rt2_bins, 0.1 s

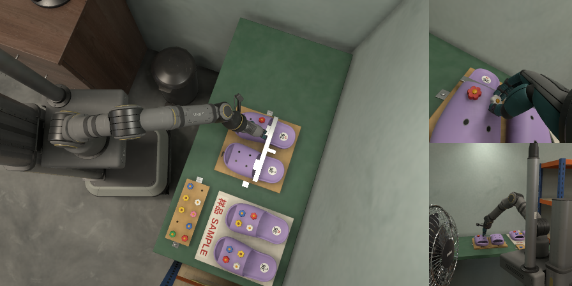R 676 39 88, 29 12 -95, 81 -56 18, 16, tips 12 23 104, 18 51 105, 3 52 105. Base. Camera 510 -187 1236, 0 15 -99, 100 0 0

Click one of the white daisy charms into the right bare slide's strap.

0 128 128 127 128 128 128 253 128 128 128 128 128 128 128 128 128 128 128 128
